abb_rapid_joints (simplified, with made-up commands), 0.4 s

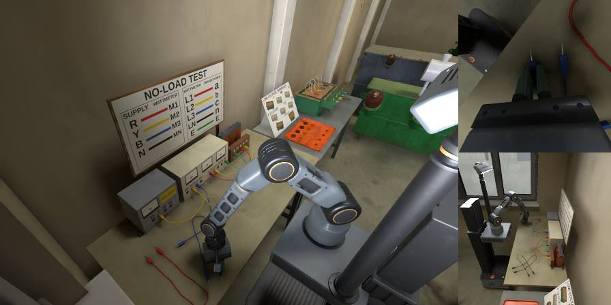R joints -42 43 110 36 37 -133, 319 324 18, -30 21 -93, 59 81 0, 11. Torso joints 509. Base. Camera 67 616 872, 47 -63 -62, -79 -61 2
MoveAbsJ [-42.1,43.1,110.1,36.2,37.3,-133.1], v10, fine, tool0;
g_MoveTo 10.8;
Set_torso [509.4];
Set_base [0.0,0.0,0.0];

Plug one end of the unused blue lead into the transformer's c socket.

MoveAbsJ [-41.1,37.0,112.6,33.7,40.1,-129.7], v100, fine, tool0;
g_MoveTo 0.0;
Set_base [0.2,0.0,0.0];
